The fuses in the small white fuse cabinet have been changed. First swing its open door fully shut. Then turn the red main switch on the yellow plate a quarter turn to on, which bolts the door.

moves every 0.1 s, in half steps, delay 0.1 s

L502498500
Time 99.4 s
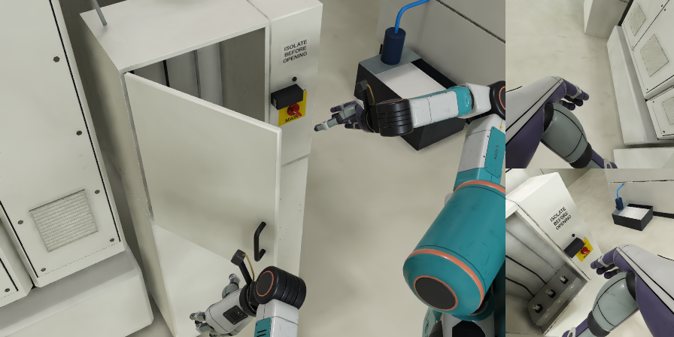C545 R543725516418553522543531585093t515490622i521603619m504605623r487605619l472601598e641715516 L476758411475565572569460560093t515510622i521397619m504395623r487394619l472399598e506734313

R496514499501498494500t500504500i500497501m500496500r500496500l500498501 L502500511504502499500
R490534500503494486500t500507500i500494502m500493500r500493500l500495503 L502504529511504498500
R481558502507490479500t500510500i500491503m500490500r500490500l500493504 L502506548517508498500
R477580503508488471500t500510500i500490503m500489500r500490500l500494503 L504508564524510495500
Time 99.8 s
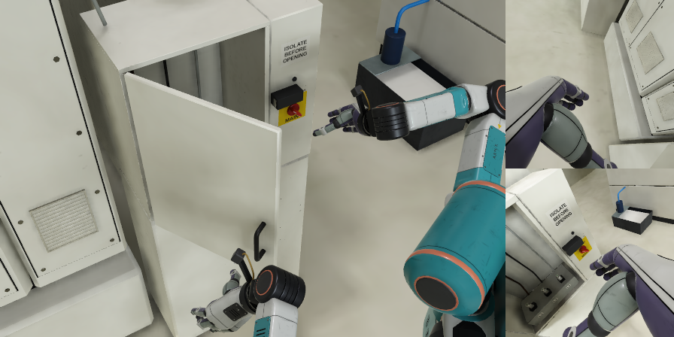C545 R541733516423560520542524587086t515497622i521598621m504598623r488598620l472597601e639715516 L476758417478560577571455555093t515510622i521397619m504395623r487394619l472398598e505736315

R476592505509486467500t500511500i500489502m500489500r500490500l501493503 L505508573528510494500
R478596505509486467500t500511500i500489501m500489500r500489500l501492503 L506508577528512494500
R484600509508484471500t500510500i500489501m500489500r500489500l501491503 L507508581530512494500
R487602512510484474500t500507500i500490500m500489500r500489500l500491503e469508512 L508508584532512495500
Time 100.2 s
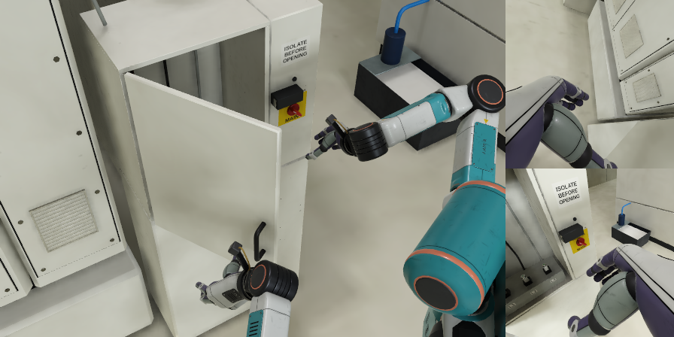C545 R536755517437576517536509593059t515510622i521584623m504584623r488585620l473587605e631714518 L478760434488543589572442538093t515510622i521397619m504395623r487394619l472398598e502743323

R492600517513484476500t500506500i500495500m500495500r500496500l500491502e469508510 L510508586532514493500
R496598520514486481500t500505500m500495500r500496500l500496501e473518512 L509510588532514493500
R501594525515488489500t500502500i500499500m500499500r500497500l500497501e486554519 L509510588534514493500
R506588530517492496500t501507498i500491499m500494499e495570521 L511508590534514493500
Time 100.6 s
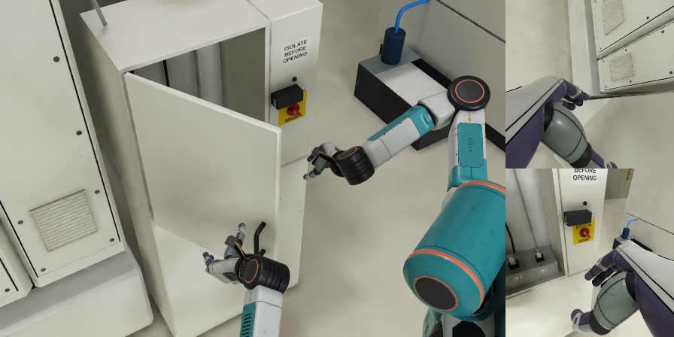C545 R535777522447583519526494596046t515517622i521578623m504577623r488578620l472580607e626720522 L480761454500520598571431515093t515510622i521397619m504395623r487394619l472398598e500753333

R509576526520498502500t500497500i500498500m500499500l501500500e494576517 L512508593534514493500
R510564519523502505500t499500500l500499500e497590516 L511510590535514491500
R512554509525508508500t500505500i500499500m500499500e504622511 L512510587533514491500e505534532
R516546501525512509500t500502500i500501500m500501500e513660499 L514508587532514493500e513548562
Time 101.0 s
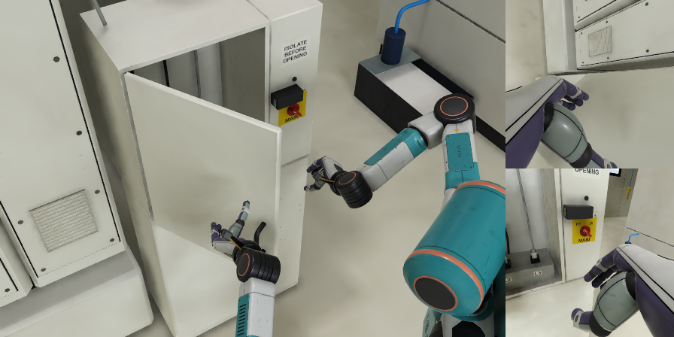C545 R537792527445577533527479594042t515519622i521575623m504575623r488576620l472578607e625741525 L483762474511495599566426489093t515510622i521397619m504395623r487394619l472398598e501763345

R520536500521514509500e518658483 L514506577530510494500e517556563
R513524495517514506500e507620479 L511508560524508495500e514542546
R508514493512510503500e501570486 L505502534515504497500
hold
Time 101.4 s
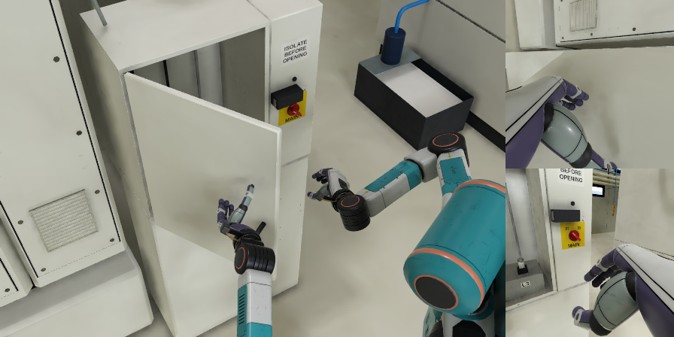C545 R540798527446570547536468588042t515519622i521576623m504576623r488576620l472578607e627766522 L486763488517477596562427472093t515510622i521397619m504395623r487394619l472398598e504772356

hold
hold
R500498498 L502500502500502500500
R501498494503502503500 L507500514502502498500
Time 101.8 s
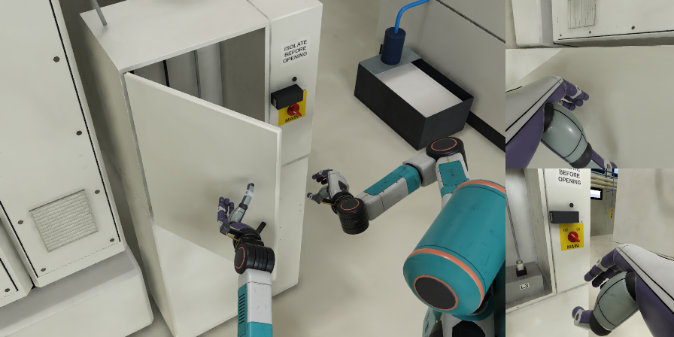C545 R540798526446569548537468587042t515519622i521576623m504576623r488576620l472578607e627767522 L486763488517477596561427471093t515510622i521397619m504395623r487394619l472398598e504772356

R502496490505502505500 L517500526504504499500
R501494488505504505500 L524502540507506497500
R500492484507504506500e493546484 L529500547509506498500
R498488479508502510500e505592460 L535500557511506498500
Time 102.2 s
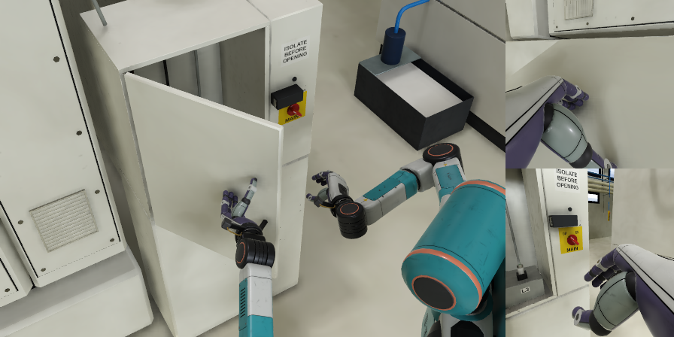C545 R540796524445565552540466585042t515519622i521576623m504576623r488576620l472578607e626774519 L490763496521472594559427465093t515510622i521397619m504395623r488394619l472398598e506774364

R495484478510502510500e503604449 L530502560511506496500
R487480475510502510500e487582456 L524504559511506496500
R475472472510500512500e475562464 L516502557511504498500e519498555
R465468474509496514500e465562462 L514504556511502498500e517492553
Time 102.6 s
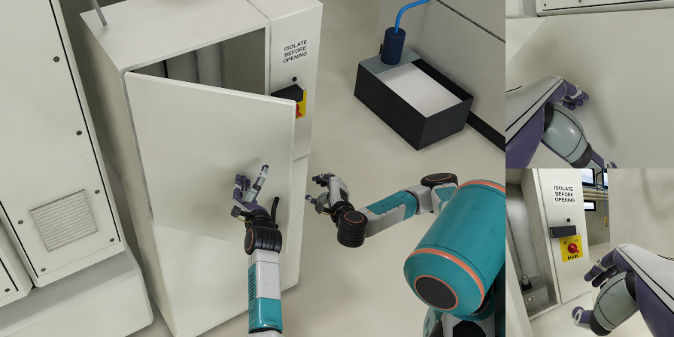C545 R537792519441557557544463582042t515519622i521576623m504576623r488576620l472578607e624793510 L496764509524464590556429456093t515510622i521397619m504395623r488394619l472398598e510775376

R456464476507494516500e460564457 L515502552511502498500
R445460480506492518500e452566449 L513502544509502496500
R436458486506490518500e447564441 L507504532507502495500
R430458493507488516500e444558437 L497506512507500497500
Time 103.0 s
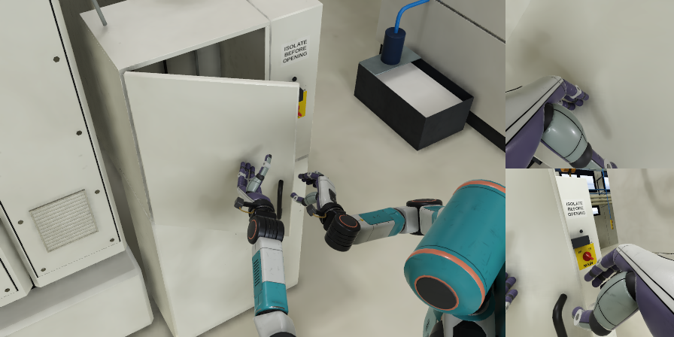C545 R524783514431547556543464583042t515519622i521576623m504576623r488576620l472578607e612807499 L499764519525457587553431451093t515510622i521397619m504395623r488394619l472398598e515774385

R428458501507488514500e443538451 L487504493504498499500
R434464510507490514500 L484504480503496497500
R443470524507492514500 L483502474501496496500
R463482547506494510500 L488500471499496496500
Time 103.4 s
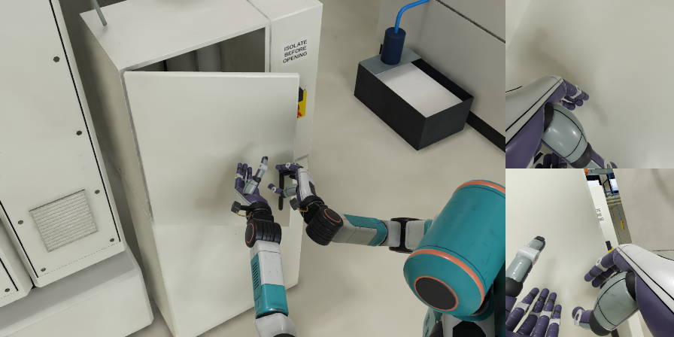C545 R510775517423537553541464584042t515519622i521576623m504576623r488576620l472578607e601812493 L495765515522454586553431450093t515510622i521397619m504395623r488394619l472398598e515777383

R484492564507498508500e516480528 L493496466497496495500
R495498579505500507500e528476533 L498494463497496495500e491514465
R497500589505502505500e528474533 L502490464497496495500e491512465
R494500595506502501500r500502500 L506490462497496495500e493514466
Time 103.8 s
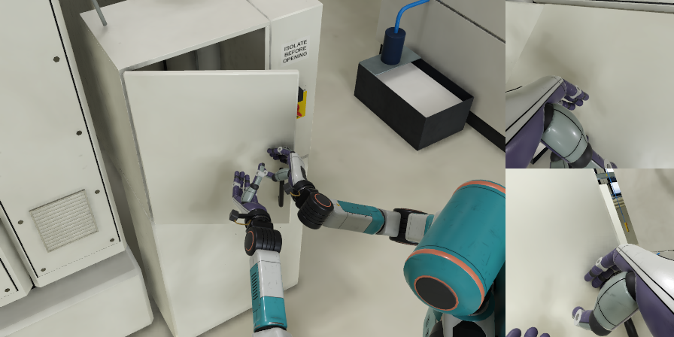C545 R507774534422531554542463582041t515519622i521576623m504575623r488575620l472578607e605807499 L494764508517456588552428454093t515510622i521397619m504395623r488394619l472398598e513780376

R490502592506502501500 L511490461495496495500e494514464
R489500588504504501500 L515488458495496497500
R486500583504502499500 L518486457495498497500
R480500582504502499500 L519486459495498497500
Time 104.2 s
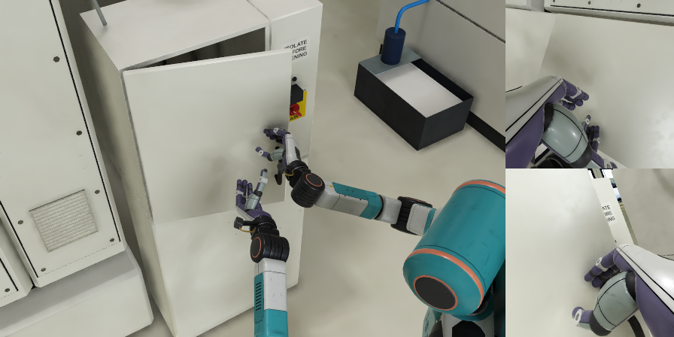C545 R504774553423529556544459580042t515519622i521576623m504576623r488576620l472578607e606802503 L497762499513459590551425458093t515510622i521397619m504395623r488394619l472398598e511784368

R478500581504502499500e480476518 L520488463497498497500
R477502575e478476518 L522488464497498497500
R480500565502500498500e477480513 L522488464495498497500
R481500549502500498500e477486509 L522490466
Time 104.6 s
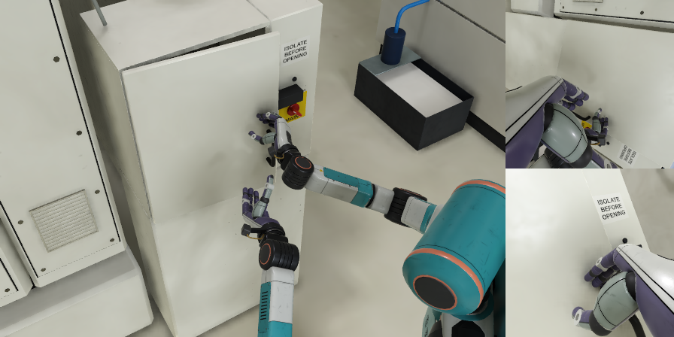C545 R499774570423528558544457579042t515519622i521576623m504576623r488576620l472578607e601798507 L501760491510462592550422462093t515510622i521397619m504395623r488394619l472398598e511785362

R484500537502502498500e480488506 L519492471496498499500
R488500528502502498500 L515492477
R491498521 L512492482498500500500
R495502513 L506498491
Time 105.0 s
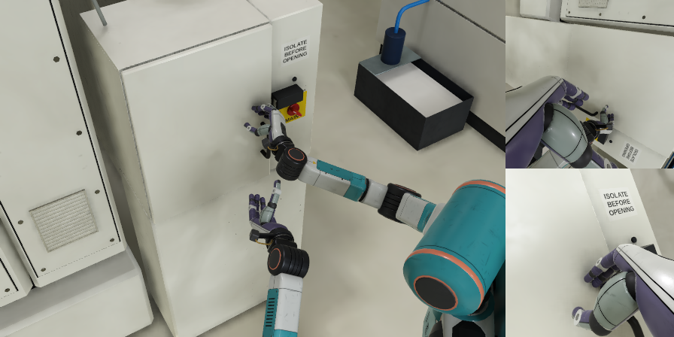C545 R497774576424527559544455578040t515519622i521572623m504575622r488576620l472578607e597796508 L504758485509464593550421465093t515510622i521397619m504395623r488394619l472398598e511786358

Ri500504500
R492504508i500506501
R490506506i501507501m500504501 L497502503
R495506505500498498500i501508501
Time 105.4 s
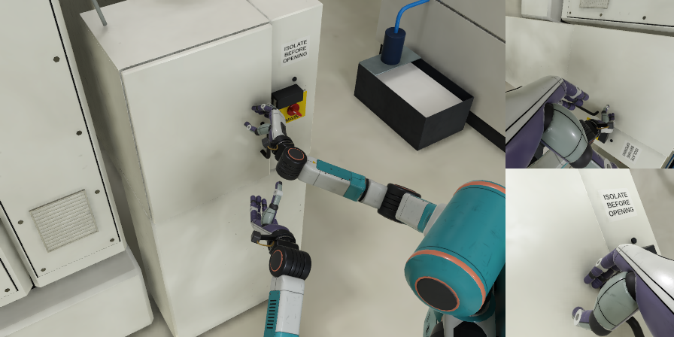C545 R497774576424527560545455577039t515519622i520572623m504574622r488576620l472578607e597796507 L505758484509464593550421465093t515510622i521397619m504395623r488394619l472398598e511786358

R511508496504502499500i501509500m500504501
R532512486509508498500i501509500 L499500504
R558520480515512497500i500503500m500501500
R577524486519516498500i500497500m500499500e562514495
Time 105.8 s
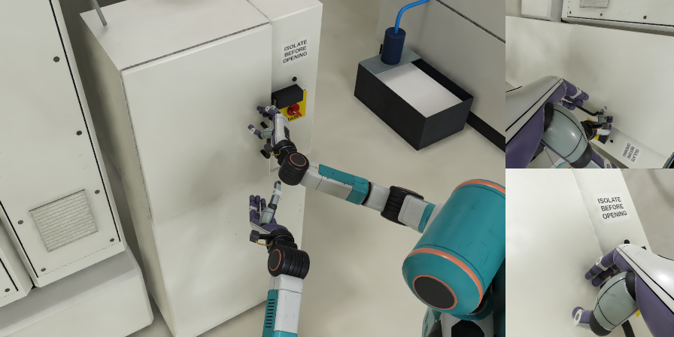C545 R504777574428524565548449571045t515519622i522580623m504578623r488576620l472578607e603799506 L504758485509465593549421465093t515510622i521397619m504395623r488394619l472398598e510786358

R579530503521516498500m500498500
R577534521521518498500 L500500500
R575536533521518498500i500498500
R571534540521518498500e533500499
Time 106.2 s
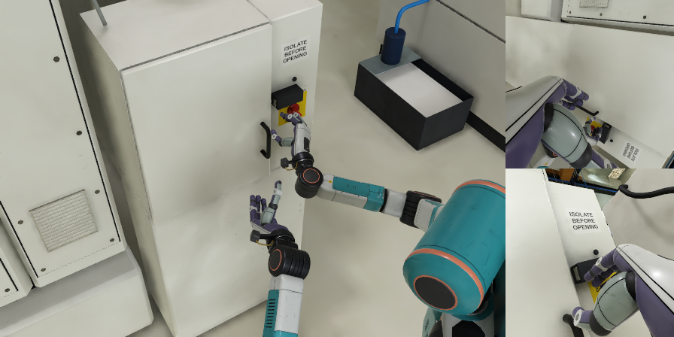C545 R521784578438514577555438556043t515519622i521577623m504576623r488576620l472578607e615801505 L504758485509465593549421465093t515510622i521397619m504395623r488394619l472398598e510786358

R567534548521518498500e520496502
R560534552521518498500e508498502
R545528547516514500500e494500501
R531520537512512501500e487500501
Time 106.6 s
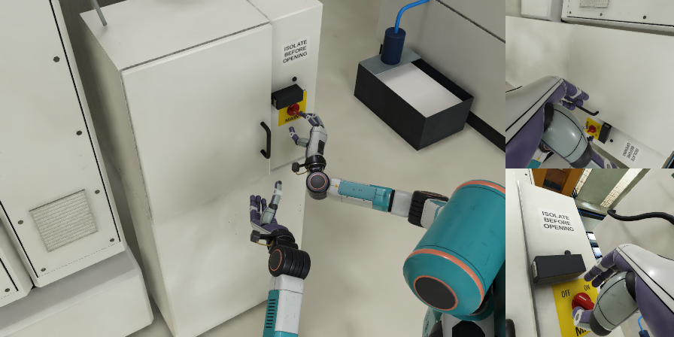C545 R534790589448502585560430539042t515519622i521576623m504576623r488576620l472578607e617800505 L504758485509465593549420465093t515510622i521397619m504395623r488394619l472398598e510786358

R516510522e489498502
R505502507e496500499
hold
hold
